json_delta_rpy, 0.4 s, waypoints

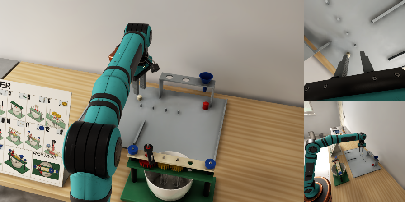R 840 143 951, 0 0 -100, -97 25 0, 32. Base. Camera -219 -282 1801, 74 26 -62, 33 -94 0

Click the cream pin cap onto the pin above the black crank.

{"arm": {"position": {"x": 35.5, "y": 16.1, "z": -39.0}, "rotation": {"roll": 0.2, "pitch": -0.1, "yaw": 19.9}}, "base": {"forward": 0.0, "left": 0.2, "turn_left": 0.0}}
